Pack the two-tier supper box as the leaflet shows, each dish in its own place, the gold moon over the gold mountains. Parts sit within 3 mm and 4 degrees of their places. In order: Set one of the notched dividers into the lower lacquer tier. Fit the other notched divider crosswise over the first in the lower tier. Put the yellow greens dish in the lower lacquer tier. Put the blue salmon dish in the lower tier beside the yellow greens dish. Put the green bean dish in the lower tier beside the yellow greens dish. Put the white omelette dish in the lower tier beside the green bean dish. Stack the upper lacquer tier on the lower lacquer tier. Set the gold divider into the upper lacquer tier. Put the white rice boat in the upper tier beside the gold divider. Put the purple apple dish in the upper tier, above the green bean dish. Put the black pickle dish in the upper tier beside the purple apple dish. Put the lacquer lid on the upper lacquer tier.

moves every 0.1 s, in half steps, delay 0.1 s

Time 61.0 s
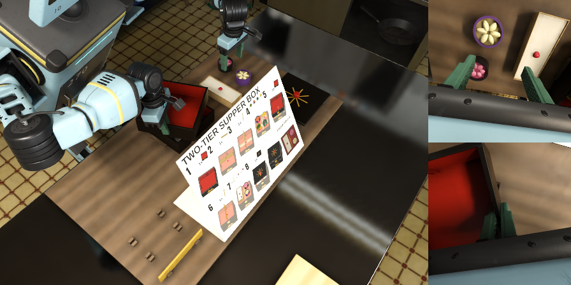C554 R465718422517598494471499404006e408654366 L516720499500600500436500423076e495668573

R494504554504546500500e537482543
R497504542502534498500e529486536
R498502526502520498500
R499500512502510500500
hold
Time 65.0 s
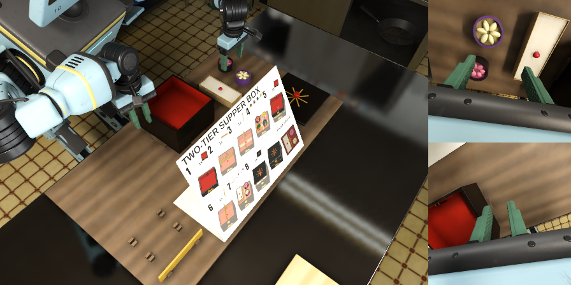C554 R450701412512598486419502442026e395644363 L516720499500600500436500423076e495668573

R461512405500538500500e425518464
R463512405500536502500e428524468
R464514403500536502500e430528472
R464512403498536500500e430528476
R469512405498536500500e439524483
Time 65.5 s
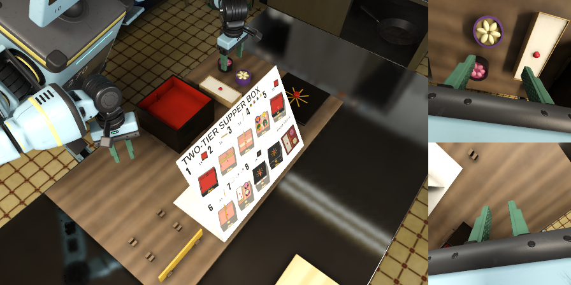C554 R439705385506598483404502474029e374650352 L516720499500600500436500423076e495668573

R479512408500538500500
R501512416500538502500
R528514422498536502500
R554512430498536500500
R571512433498536500500
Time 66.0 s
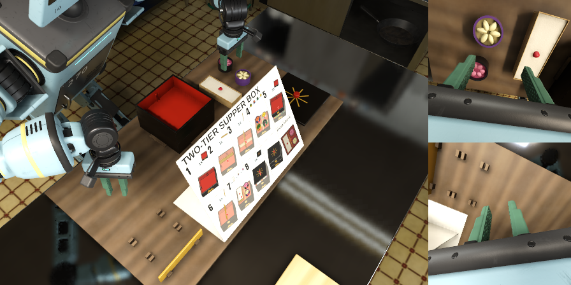C554 R440709361499598482400501509029e365656349 L516720499500600500437500423076e495668573

R579512436498536500500e577492516
R583512438500536500500
R583512438498536498500
R581512440498536498500
R577510444498534500500
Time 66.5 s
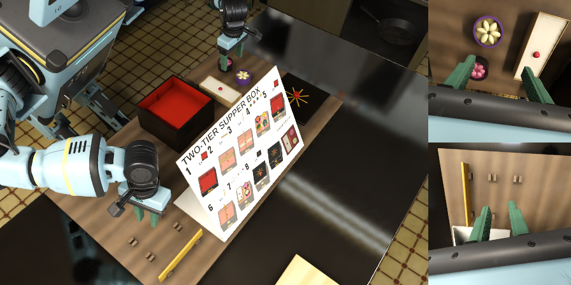C554 R461712344493598484410500543029e386656354 L516720499500600500436500423076e495668573

R568508451498528500500
R559508459498524498500
R544506471498518498500
R529504482498510498500
R517500493498504498500
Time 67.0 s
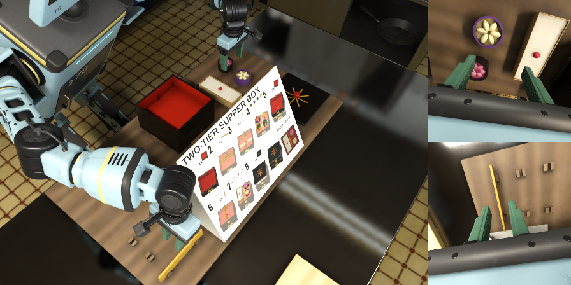C554 R475714332489598486422500563029e408662364 L516720499500600500436500423076e495668573

hold
hold
R500500500500500500500
hold
hold
R500510498
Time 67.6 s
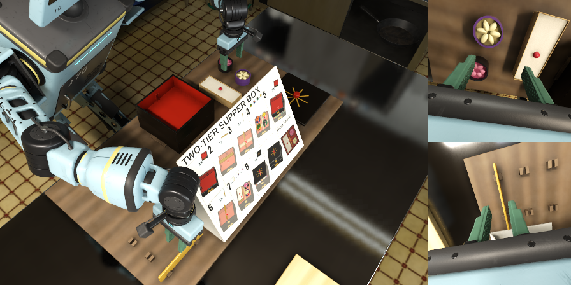C554 R477714332489598486423501564029e410662366 L516720499500600500436500423076e495668573

R498522498
R496542496
R494558494
R494570494502500500500
R494570494
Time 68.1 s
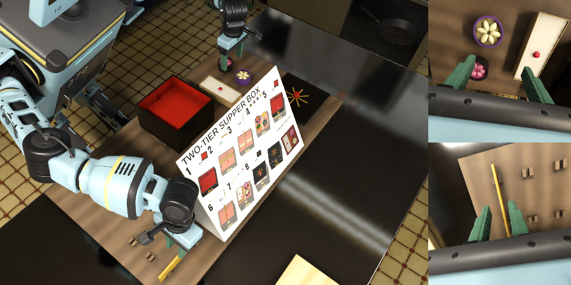C554 R476725331489598486423501564029e410666365 L516720499500600500436500423076e495668573

R494560496
R494548496
R496536496
R496526496
R498518498
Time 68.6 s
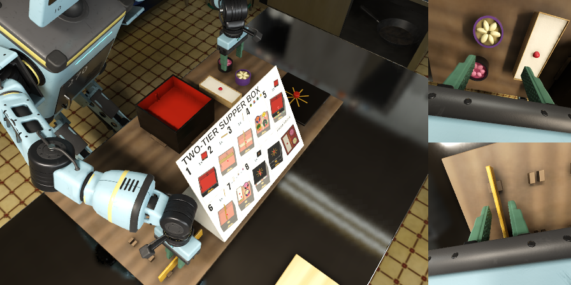C554 R475739329489599487423500564029e409674363 L516720499500600500436500423076e495668573

R498510500
R500504500
hold
hold
R502500500500500500471
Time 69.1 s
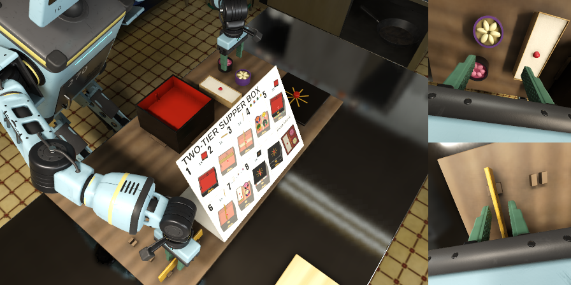C554 R474741329489599487423500564029e409675363 L516720499500600500436500423076e495668573

hold
hold
hold
hold
hold
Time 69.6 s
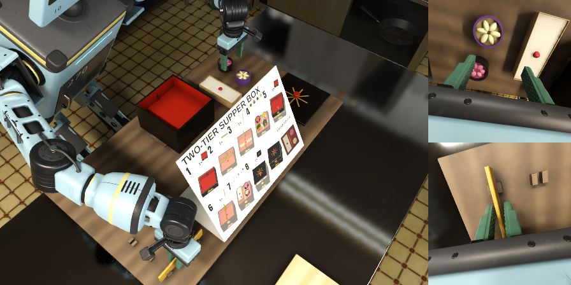C554 R474741329489599487423500564009e409675363 L516720499500600500436500423076e495668573

hold
hold
R500498500
R500496500
R500490500
R500480500
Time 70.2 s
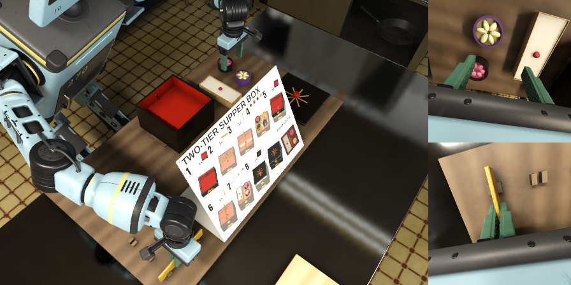C554 R474740329489599487423500564004e409675363 L516720499500600500436500423076e495668573

R498470502
R494454506500498500500
R489442509500494500500
R474438522500488500500
R459442537502482502500e440450471
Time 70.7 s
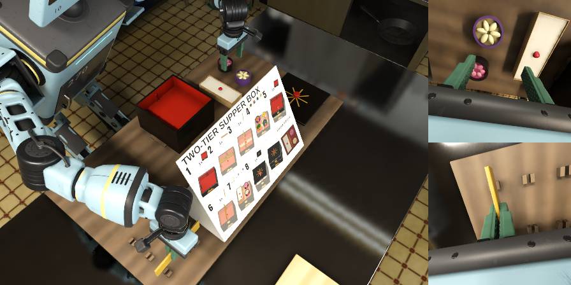C554 R473729331490599486421501561004e406669361 L516720499500600500436500423076e495668573

R444454548502478502500e428454468
R437464557502474500500e418468467
R431470563502470500500e416474471
R429466567502468502500
R427466566502468502500
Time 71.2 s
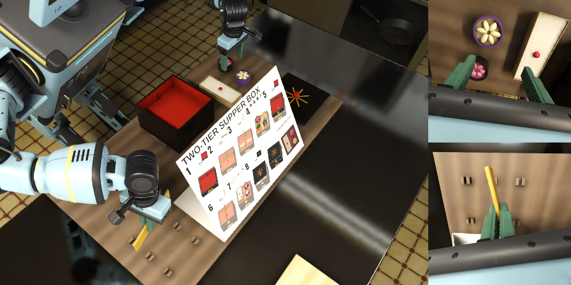C554 R457717345494598484409501540004e385659353 L516720499500600500436500423076e495668573

R426468568502468502500
R430468569502468502500
R434468569502468502500
R452474572502468500500
R476480576502468500500e494482506
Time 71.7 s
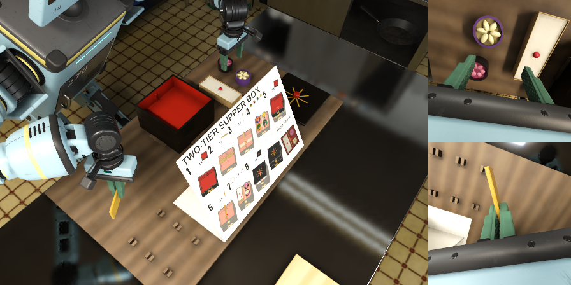C554 R438708364499598482401501511004e367656349 L516720499500600500436500423076e495668573

R505490585502468502500
R531498589502468502500
R545504592500468502500
R549506592500468500500e580478526
R551506592502468500500e580478532
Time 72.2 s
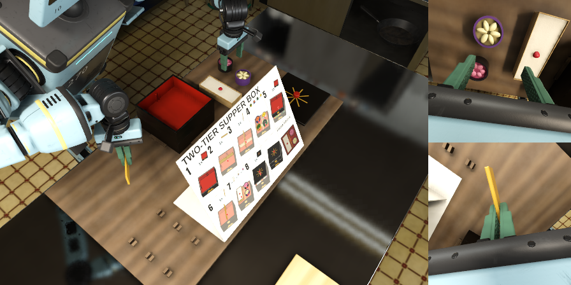C554 R444706387503598482402500480004e376651352 L516720499500600500436500423076e495668573

R551504592502468498500e581486537
R551504592500468498500e581486542
R551504590500468500500
R551506592502468500500
R551506592502468498500
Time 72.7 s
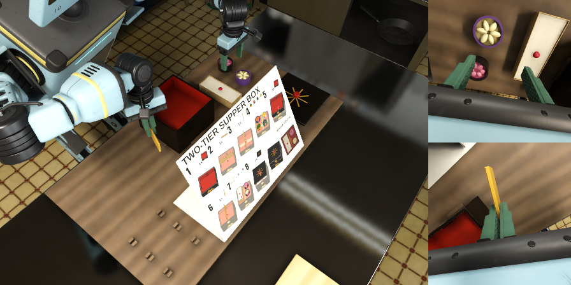C554 R458707413508598485412500452004e399646364 L516720499500600500436500423076e495668573

R551504590500468498500
R551504590500468500500e567498565
R547504586500470498500
R542504576500474498500
R532504555500482500500
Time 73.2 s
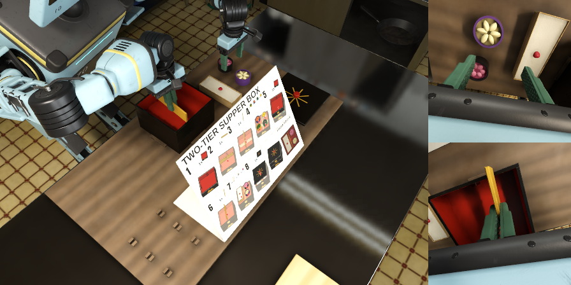C554 R471709438513598488430500428004e418646381 L516720499500600500437500423076e495668573

R519502536500488500500
R509500517
hold
R500500500
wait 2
R500502500
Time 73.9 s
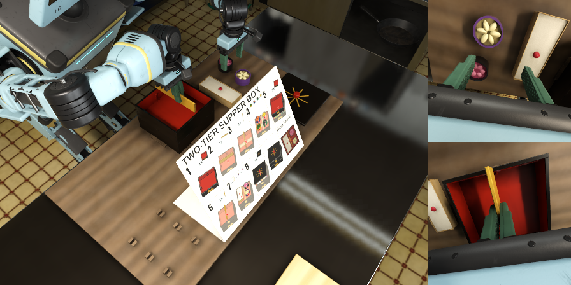C554 R475709445513598489436500423004e424648388 L516720499500600500436500423076e495668573

R498504502500498500500
R496510504
R496516504
R498520504
R500522502
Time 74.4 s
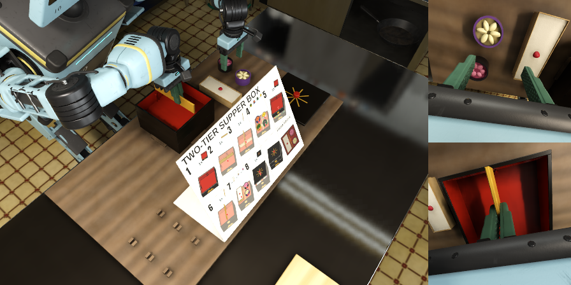C554 R474712445514598489437500423004e424649388 L516720499500600500436500423076e495668573

R500524500
R498526500
R500528500
R500528500
R500528500
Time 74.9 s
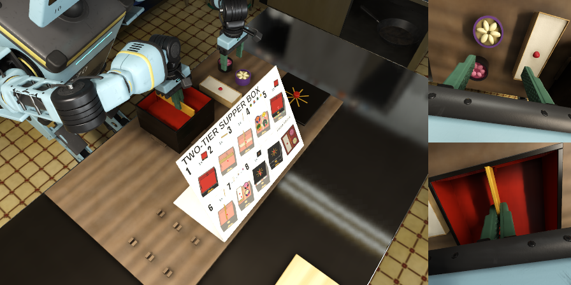C554 R474719445514598489437500423004e426652388 L516720499500600500436500423076e495668573

R500526500
R500522500
R500514500
R500508500
hold
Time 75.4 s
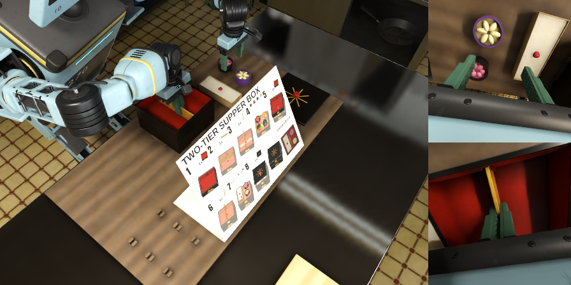C554 R474725445514598489437500423004e427655388 L516720499500600500436500423076e495668573

R500502500
hold
hold
R500500500500500500522
hold
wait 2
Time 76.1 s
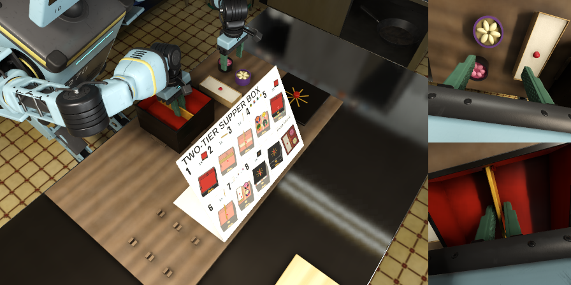C554 R474725445514598489437500423022e427656388 L516720499500600500436500423076e495668573

R500496500 L498500498
R500484500e496488500 L493502489
R500468500e492474501 L482504478
R500446498 L471506464
R494432494e492482499 L462508453500500498500e513490463
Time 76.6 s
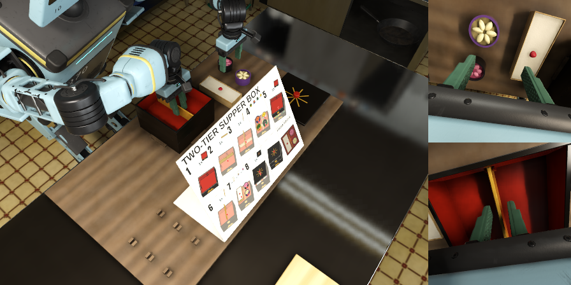C554 R474721445514598489437500423026e426653388 L514721497500600500437500423076e496668571

R483430483502500500500e473468482 L460508449
R468442467504500502500 L464506453
R454462452504500504500 L472506468
R440482441504500504500 L483504481
R431492432504500504500
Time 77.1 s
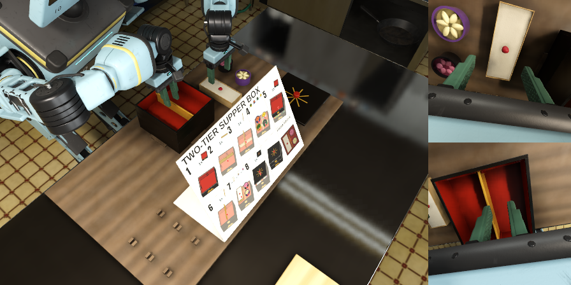C554 R468706439513599491437501423026e417646380 L505723485501600500437501423076e499666562

R427496428504500506500 L498500498
R427498428504500506500
R427498428504500506500e415510439
R427498428504500506500e408510445
R427498428504500506500
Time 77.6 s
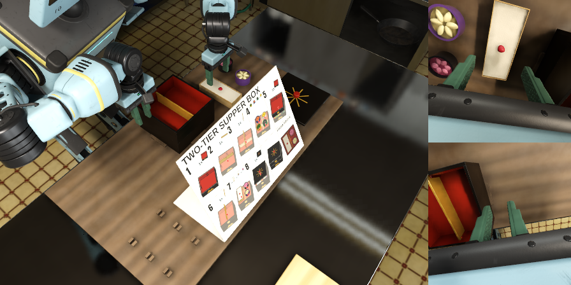C554 R448704419509599494437501423026e396648361 L504723484501600500437500423076e499666561

R429498428504500506500
R429496428504500506500
R429496428504500506500
R431498430504500504500
R437498437504500504500
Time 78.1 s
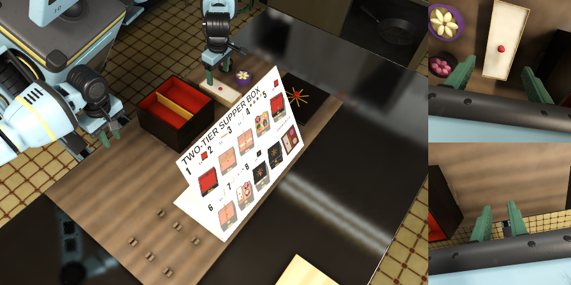C554 R428703399504600498437501422026e369656350 L504723484501600500437500423076e499666561

R450498448504500504500e424522496
R467498465502500504500
R481498480
R493500491
hold
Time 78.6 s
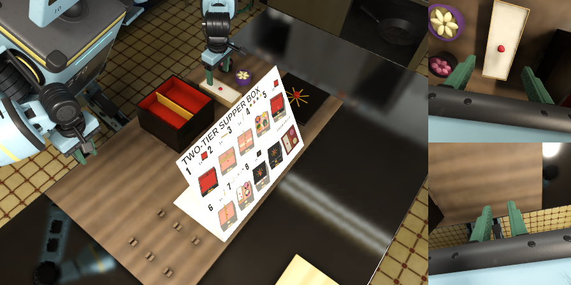C554 R416703387501600501437501422026e350662348 L504723484501600500437501423076e499666561

R500500500
hold
L500504500
L500514500
L500530500
L500546500
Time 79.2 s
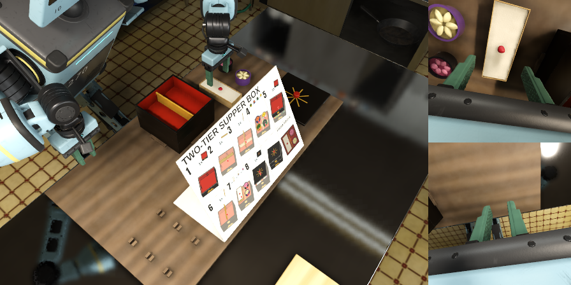C554 R416703386501600500437501423026e350662348 L504724484501600500437501423076e499667561

L498552500
L500548498
L500538498
L500524500e500504498
L500512502
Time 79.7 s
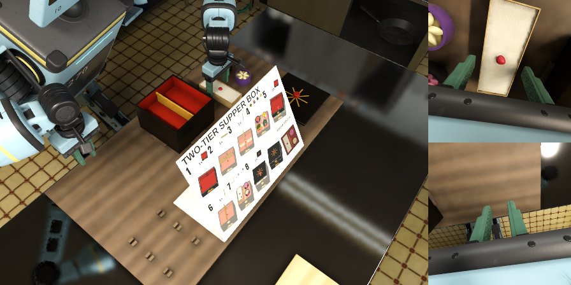C554 R416703386501600500437501423026e350662348 L504736483500600500437501423076e500673560

L500506500
hold
hold
L500498500500500500460
L500498500500500500460
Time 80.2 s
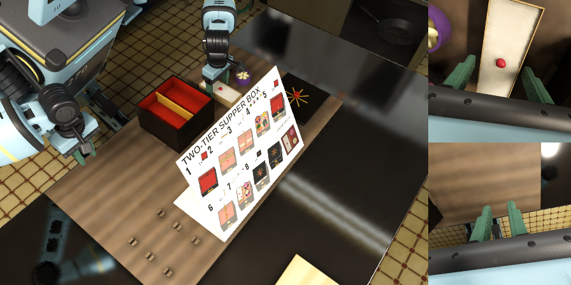C554 R416703386501600500437501423026e350661348 L504738483501600500437501423076e500673560

L500500500500500500460
L500500500500500500490
L500498500500500500490
L500490500500500500490
L500476500
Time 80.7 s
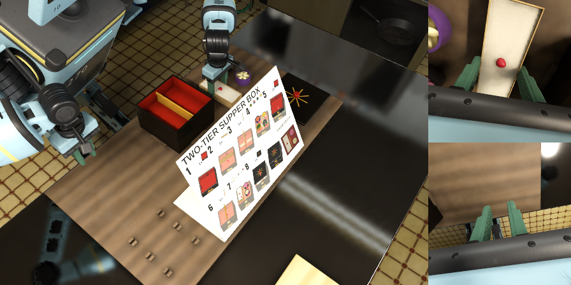C554 R416703386501600500437501423026e350661348 L504738484500600500437501423058e500673560

L498456498
L494436496
L487420489
L476414478e498456480
Re500504500 L464418469e500456470
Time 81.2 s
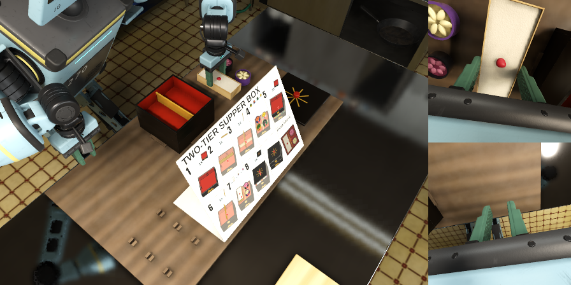C554 R416703386501600500437501423026e350661348 L502722482501600500437500423058e499667559

L455424462500498500500e499458462
L449430456e498454454
L441450455
L436468449
L436490449
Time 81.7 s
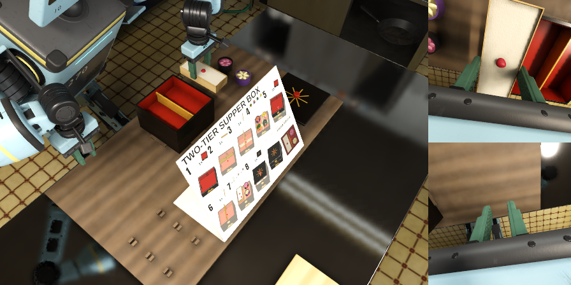C554 R416703386501600500437501423026e350662348 L487705471501600500437501422058e499656548

L440508451
L447516458e496494446
L462514471e497496464
L479506484e498498480
L492502493e499498492
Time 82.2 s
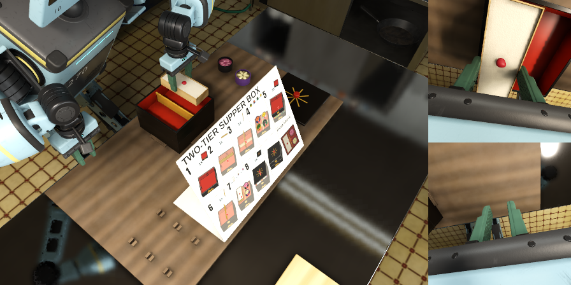C554 R416703386501600500437501423026e350662348 L474707460500600500437501422058e499654533

hold
L500498500
hold
L500500500
L500506500
L500514500500502502500
L498528502
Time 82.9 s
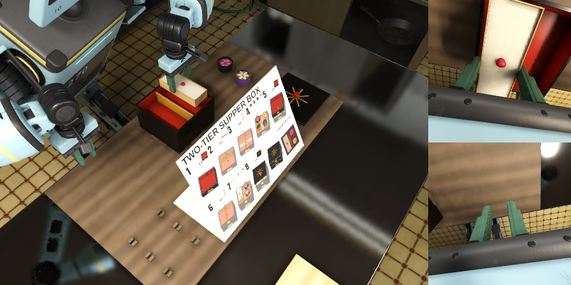C554 R416703386501600500437501423026e350662348 L473708459500600500437500422058e499654532

L498538502
L498540502498500500500
L500538500
L500534500
L500526500
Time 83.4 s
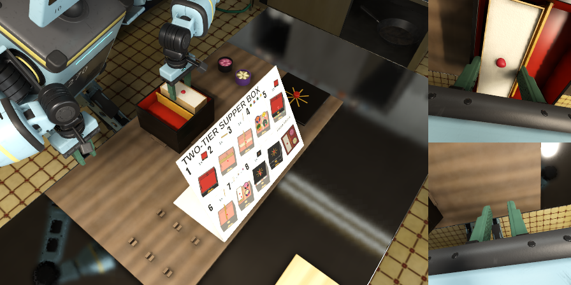C554 R416703386501600500437501423026e350662348 L473718460500600499436499423058e500659532

L500518500
L500510500
L500504500
L500502500
hold
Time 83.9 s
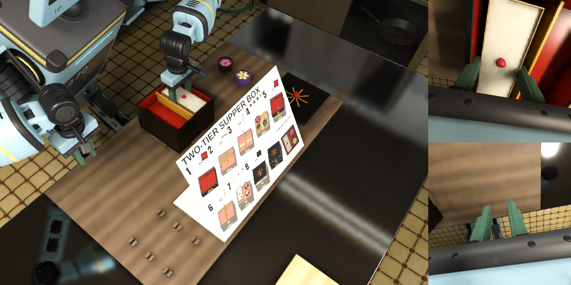C554 R416703386501600500437501423026e350662348 L473722459500600499436499423058e501662532

hold
L500500500500500500510
hold
hold
hold
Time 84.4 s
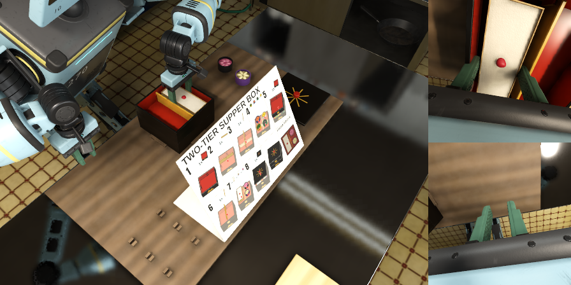C554 R416703386501600500437501423026e350662348 L473723459500600499436499423064e501662532

hold
L500500500500500500496
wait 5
L500494500
L500486500e496486498
L500468500e494476500
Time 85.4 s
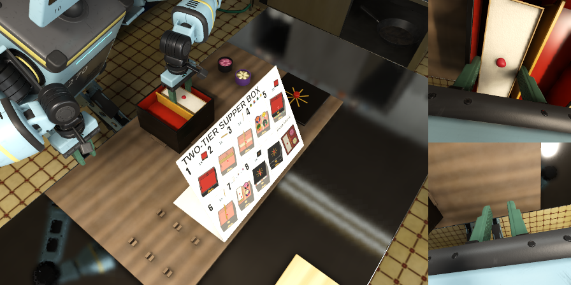C554 R416703386501600500437501423026e350662348 L473722459500600499436499423060e501662532

L502452500
L509446507500496500500
L521448516500492500500
L540468529502484500500
L557490543502476500515
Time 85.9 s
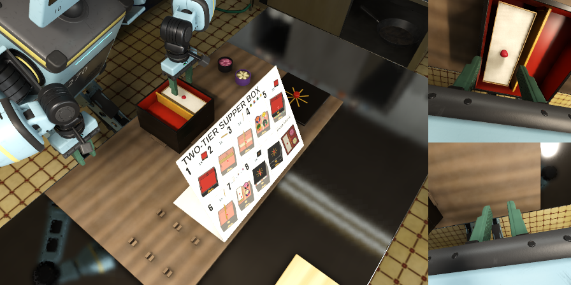C554 R416703386501600500437501423026e350662348 L475710461500600499439499421060e499656535

L570510554500470500500e501508566
L578520558500468500500
L579524560500468500500
L579528560500466498500
L579526560502466498500
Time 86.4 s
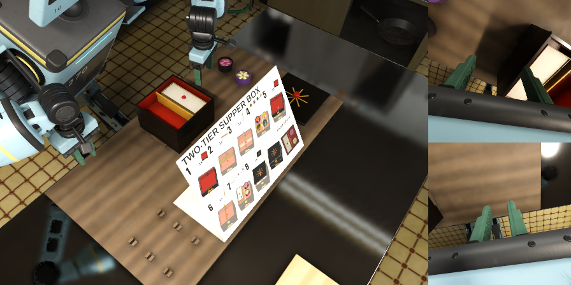C554 R416703386501600500437501423026e350662348 L494712475499600499462499407075e499659553

L579526560502466500500e490512553
L579526560500466498500
L578524558500468498500
L572524554502470500500
L562520547502474500500
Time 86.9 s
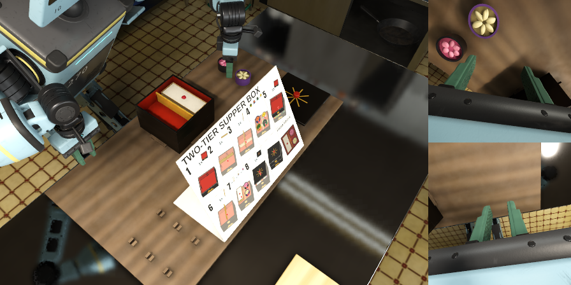C554 R416703386501600500437501423026e350662348 L516719492500600500494500400075e497664567

L543514534500482498500
L526508520500490498500
L513502509
L504500502500498500500
L500500500
